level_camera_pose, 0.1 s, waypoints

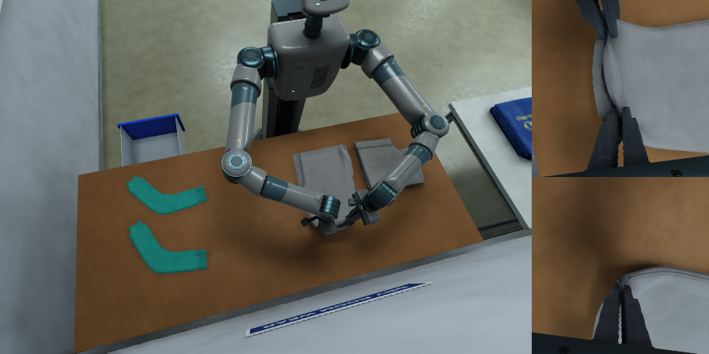R 276 1105 244, 14 99 -2, -24 5 97, 5. L 400 1105 274, -12 99 -9, -24 6 97, 7. Base. Camera 2034, 3 92 39, 100 -4 0
R569776311514599498476505597005 L600776319488599491476506597007 B500500500

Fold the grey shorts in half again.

R568769315514599498476505597000 L599769323488599492476505597004
